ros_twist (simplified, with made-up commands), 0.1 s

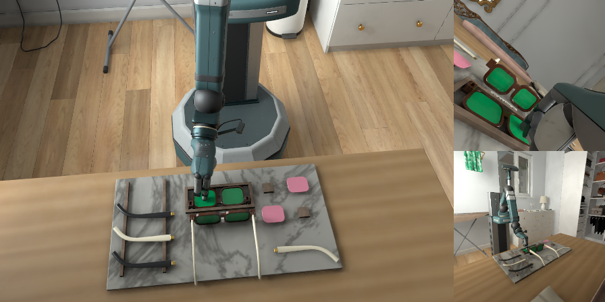R 704 -161 25, 43 -11 -90, 86 -24 44, 0, tips 21 44 80, 17 48 125, 6 43 75. Base. Camera 1157 -161 846, -58 7 -81, 13 99 0

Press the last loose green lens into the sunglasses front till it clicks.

twist: {linear: {x: 0.000, y: 0.000, z: 0.000}, angular: {x: 0.00, y: 0.00, z: 0.00}}
gripper: {position: 0.000}
thumb: {thumb_x: 0.000, thumb_y: 0.000, thumb_z: 0.000}
index: {index_x: 0.000, index_y: 0.000, index_z: 0.000}
middle: {middle_x: 0.000, middle_y: 0.000, middle_z: 0.000}
cmd_vel: {linear: {x: 0.000, y: 0.000}, angular: {z: 0.00}}
